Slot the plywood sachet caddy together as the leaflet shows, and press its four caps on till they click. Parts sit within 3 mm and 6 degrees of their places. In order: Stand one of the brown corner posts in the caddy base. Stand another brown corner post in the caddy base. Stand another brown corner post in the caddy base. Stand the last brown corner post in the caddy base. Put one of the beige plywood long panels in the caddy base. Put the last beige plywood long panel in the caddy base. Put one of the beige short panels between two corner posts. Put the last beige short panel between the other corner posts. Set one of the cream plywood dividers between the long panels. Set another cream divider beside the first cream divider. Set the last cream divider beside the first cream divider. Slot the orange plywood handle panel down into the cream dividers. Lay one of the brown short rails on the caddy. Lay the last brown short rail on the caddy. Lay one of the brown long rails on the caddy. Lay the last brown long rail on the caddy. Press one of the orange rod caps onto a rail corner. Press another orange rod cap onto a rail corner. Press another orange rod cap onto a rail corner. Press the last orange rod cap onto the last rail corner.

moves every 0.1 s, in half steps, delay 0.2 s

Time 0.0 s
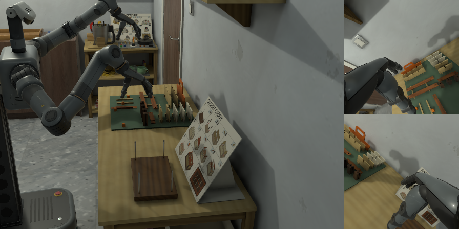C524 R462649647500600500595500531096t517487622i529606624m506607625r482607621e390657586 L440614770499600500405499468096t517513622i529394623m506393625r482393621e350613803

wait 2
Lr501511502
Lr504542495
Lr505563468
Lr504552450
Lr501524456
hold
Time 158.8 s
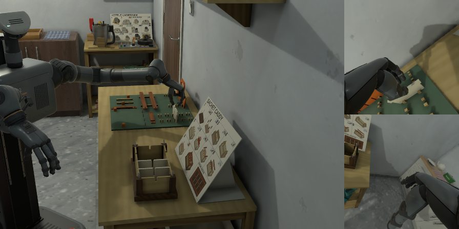C524 R405649498500600500588500452096t517487622i529606623m506607625r482607621e311657508 L507692725500600500402500482017t517470624i525437625m506437625r487460566e396660739

hold
hold
L500500500
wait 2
L500516500
L500530500
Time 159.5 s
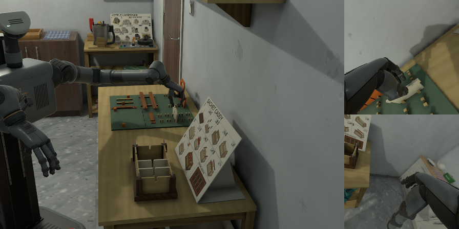C524 R405649498500600500588500452096t517487622i529606623m506607625r482607621e311657508 L507692725500600500402500482017t517470624i525437625m506437625r487460566e396661739

L500532500
L500526500
L500516500
hold
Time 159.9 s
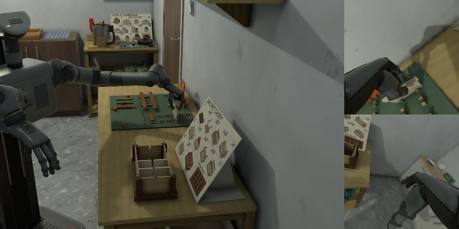C524 R405649498500600500588500452096t517487622i529606623m506607625r482607621e311657508 L507698725500600500402500482017t517470624i525437625m506437625r487460566e395663738

L500502500
hold
hold
hold
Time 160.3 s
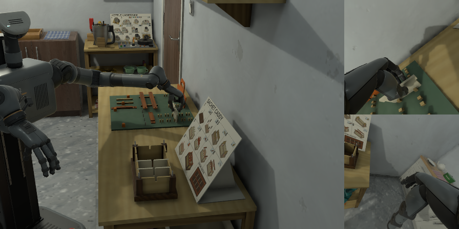C524 R405649498500600500588500452096t517487622i529606623m506607625r482607621e311657508 L507700725500600500402500482017t517470624i525437625m506437625r487460566e395663738

Lt500494500i499506500m500506500
hold
Lt500494500i499506500m500506500
Lt500494500i499507500m500506500
Lt500495500i499506500m500506500
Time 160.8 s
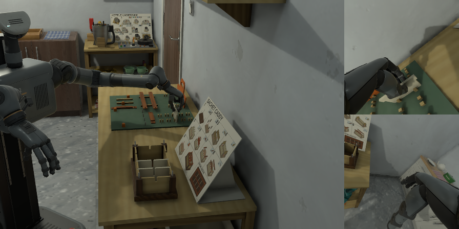C524 R405649498500600500588500452096t517487622i529606623m506607625r482607621e311657508 L507700725500600500402500482006t517464624i524442625m506442625r487460566e395663738

Lt500497499i500502499m500502499
Lt501491496i500503497m500503497r500500499
Lt501486494i500505497m500505496r500500497
L500492500t501486495
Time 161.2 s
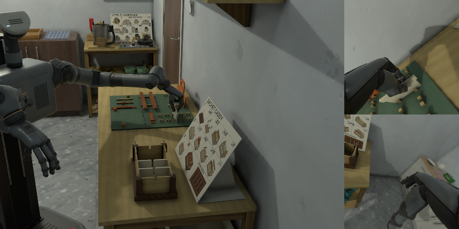C524 R405649498500600500588500452096t517487622i529606623m506607625r482607621e311657508 L507699725500600500402500482003t517463624i524444625m506444625r487460566e395663738

L498478499i499507498m500506497r500500497
L499460497r500500497
L499444497t502488496
L495428477500506500500r500500497
